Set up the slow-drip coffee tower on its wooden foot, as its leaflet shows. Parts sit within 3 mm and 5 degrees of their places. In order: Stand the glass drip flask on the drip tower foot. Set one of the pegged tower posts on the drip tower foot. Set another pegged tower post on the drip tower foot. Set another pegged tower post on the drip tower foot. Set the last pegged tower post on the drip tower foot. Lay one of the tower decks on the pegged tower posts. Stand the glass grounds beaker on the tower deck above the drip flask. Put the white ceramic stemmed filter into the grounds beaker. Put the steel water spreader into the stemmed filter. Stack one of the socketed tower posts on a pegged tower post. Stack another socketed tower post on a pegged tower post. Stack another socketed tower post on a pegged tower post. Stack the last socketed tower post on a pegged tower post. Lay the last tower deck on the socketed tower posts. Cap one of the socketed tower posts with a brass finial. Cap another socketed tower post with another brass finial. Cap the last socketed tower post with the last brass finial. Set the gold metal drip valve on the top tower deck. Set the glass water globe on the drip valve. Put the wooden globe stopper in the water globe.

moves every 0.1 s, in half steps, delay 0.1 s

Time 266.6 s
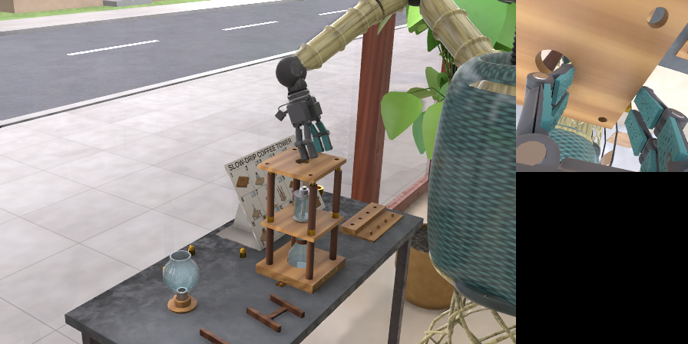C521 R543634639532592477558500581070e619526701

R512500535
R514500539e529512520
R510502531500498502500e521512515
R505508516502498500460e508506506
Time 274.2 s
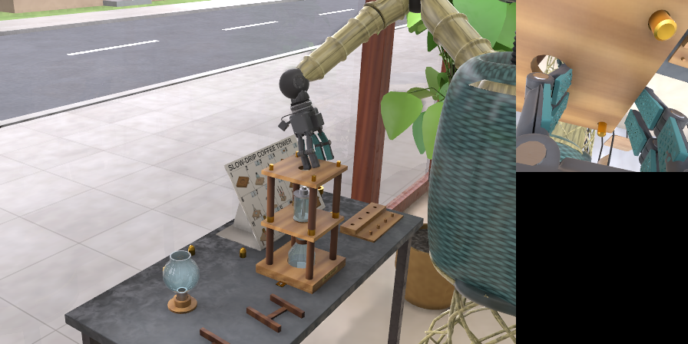C521 R545644648532592477558500581070e621531706

hold
hold
hold
R500496500e502504502
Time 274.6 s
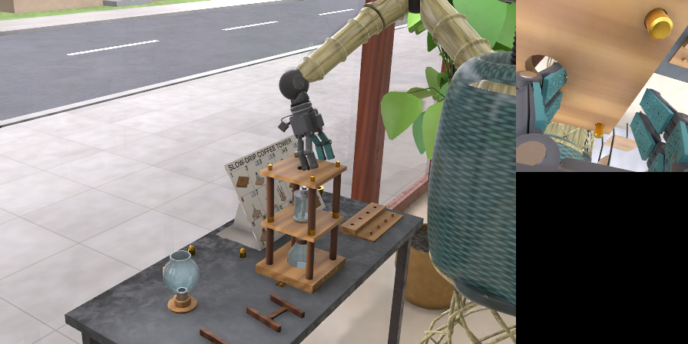C521 R545645648532592477558500581083e621531706

R498474500e510494501
R492450500e514480493
R470442502502506500500e499476486
R442448503504512500460e477480479
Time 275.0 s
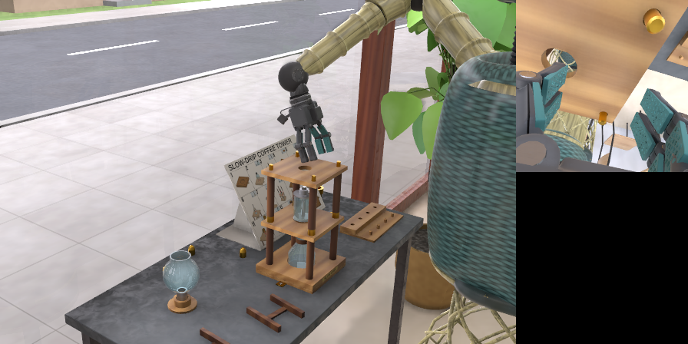C521 R544637648531592477559500581083e623530705

R414466505508518502460e456482469
R399488506510526505460e440488465
R398504502512530505472e432494464
R398516498512530505500e426500462
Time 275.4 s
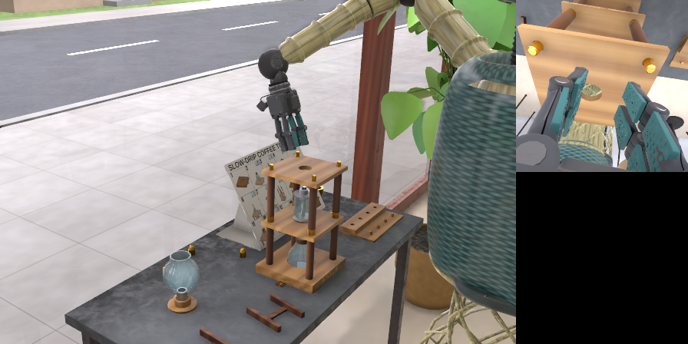C521 R525631649526594478571497570041e614526699

R398526496512528507500e426506460
R402530494512528507500e428510458
R418530493510524507500e438510462
R432530492508520506500e448512469
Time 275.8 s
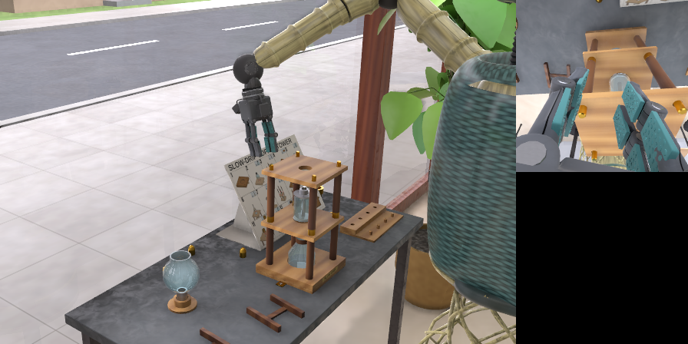C521 R503637648519596481584494553042e598527690

R442542491508518504500e447518473
R442556491508516504500e444526471
R435568488508518504500e438534466
R431574486508520504500e434540464
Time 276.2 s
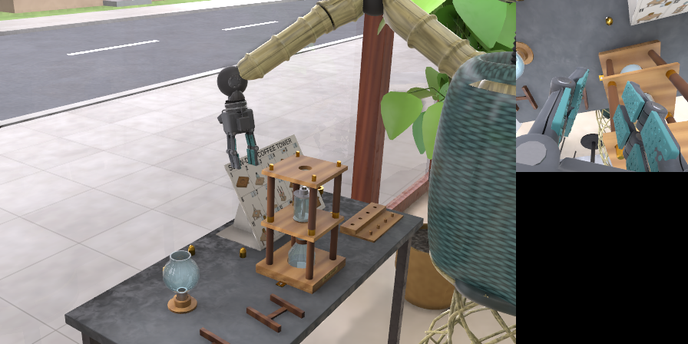C521 R489647646514598484591494541042e585531683

R431578484508520506500e432542460
R431578484510520507500e434544456
R431578482510522505500e435550452
R431578480508522504500e437552450
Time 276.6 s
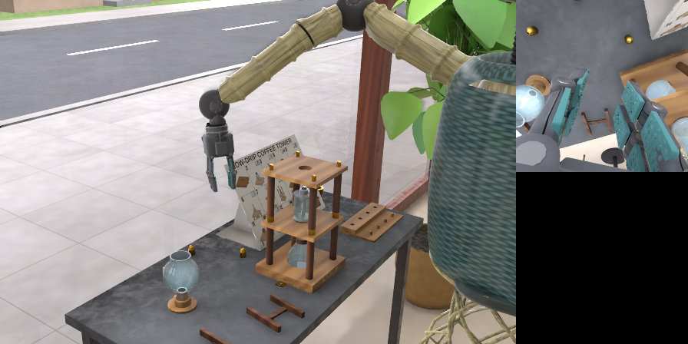C521 R474663643509599488596494526042e570541675

R431578478508520506500e439554448
R433578476510520507500e439560444
R433578474510522507500e441566443
R433578472510522505500e445568439
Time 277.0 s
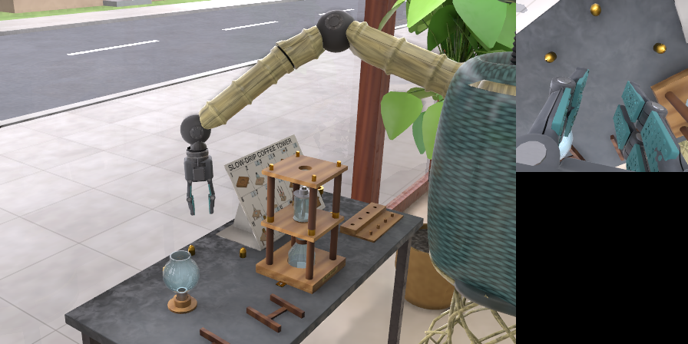C521 R458680638505600493599496510042e556554663

R433578472510520505500
R436578470508518506500
R436580468506516506500
R440578469506512504500
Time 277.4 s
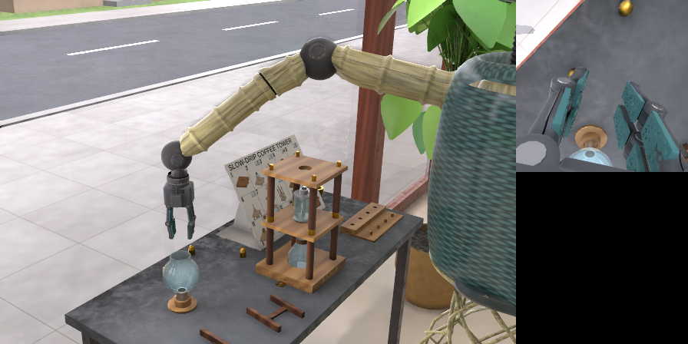C521 R444697632502600498600498495042e544571649

R451576473
R465566480e486584465
R482548491e493560484
R496530500
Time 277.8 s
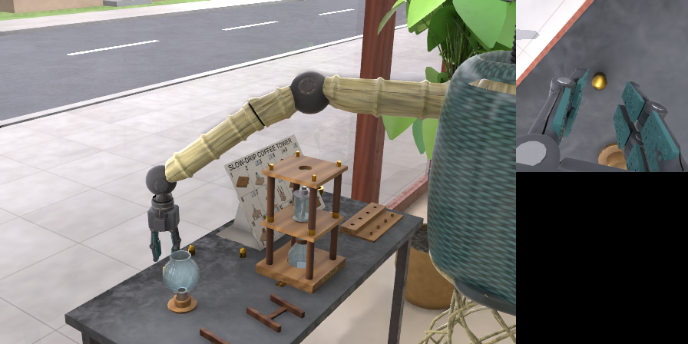C521 R434712627501600500600499491042e537592637

R502516500
hold
hold
hold
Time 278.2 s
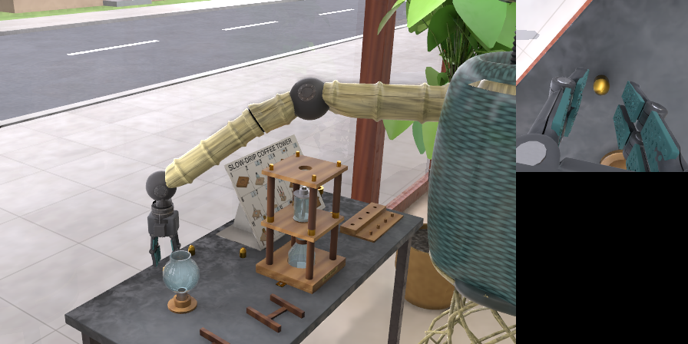C521 R434715627500600500600500491042e537596636

hold
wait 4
R500520502
R500538500
R500542498
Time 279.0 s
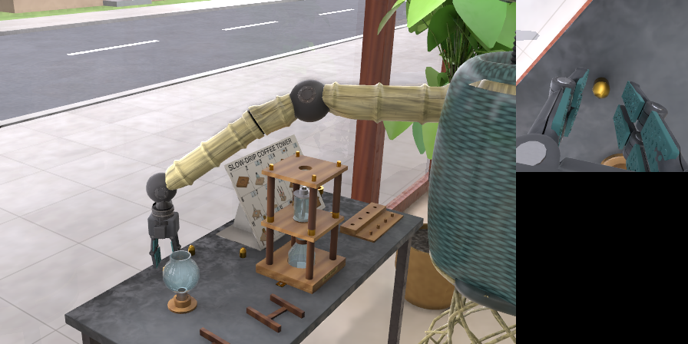C521 R434718627500600500600500491042e537598636

R500534500
R500522502
R500514500
hold
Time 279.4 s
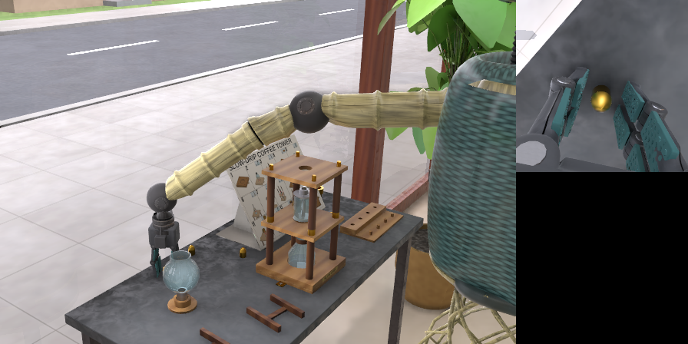C521 R434724627500600500600500491042e537605634

hold
R502500498500500500460
R502500500500500500460
R500500500500500500461
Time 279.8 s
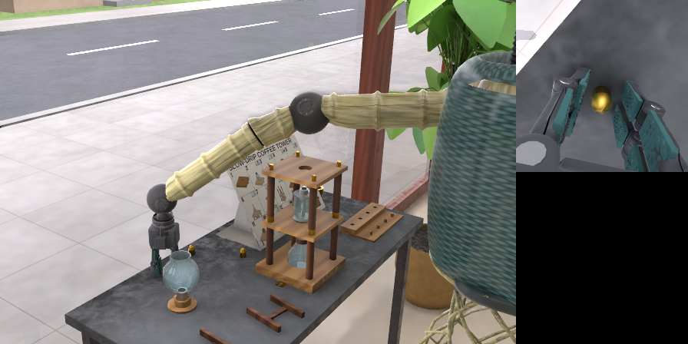C521 R434725627500600500600500491030e537606634

hold
R502494498
R508472496
R516446493
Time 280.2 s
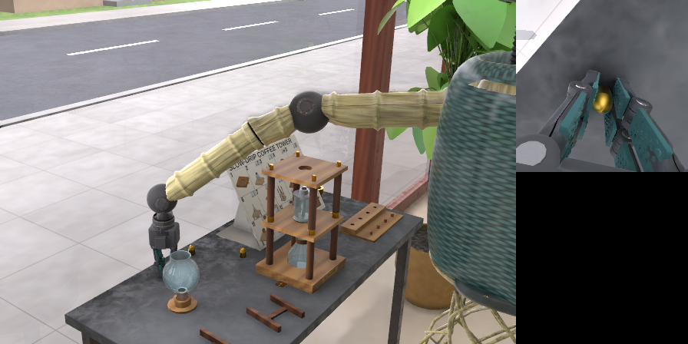C521 R434724627500600500600500491019e537605634

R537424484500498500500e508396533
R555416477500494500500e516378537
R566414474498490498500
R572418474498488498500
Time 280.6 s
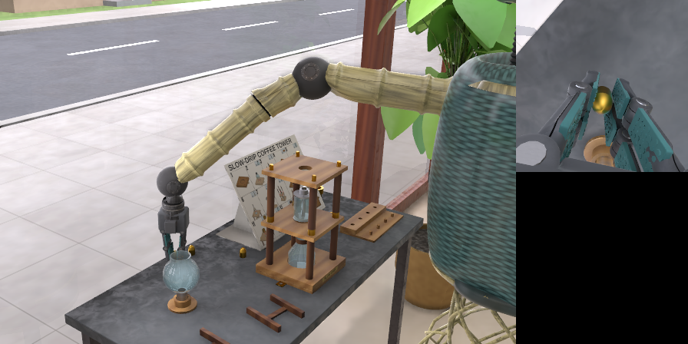C521 R443708623499600501600501494019e539583640

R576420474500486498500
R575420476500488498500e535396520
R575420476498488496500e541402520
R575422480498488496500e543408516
